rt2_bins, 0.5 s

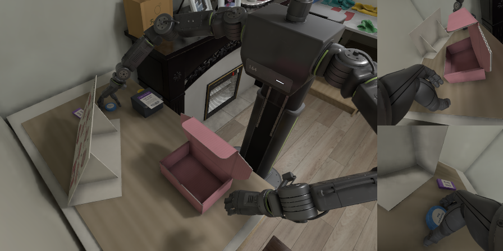R 509 -593 25, 9 15 -98, 87 -49 0, 80, tips 12 -7 104, 18 85 105, 3 86 105, -10 86 102, -23 85 87. L 510 214 175, -12 -7 -99, -49 87 -1, 35, tips 12 -16 104, 17 -63 106, 3 -64 106, -11 -64 102, -23 -65 92. Base. Camera 824 305 824, -48 -49 -73, -73 69 2

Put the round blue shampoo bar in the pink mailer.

0 128 128 128 128 128 128 86 128 140 128 128 118 128 128 116 128 128 117 128 128 119 131 128 128 128 128 128 128 142 128 128 128 128 128 128 128 128 128 128 128 128 128 128 128 128 128 128
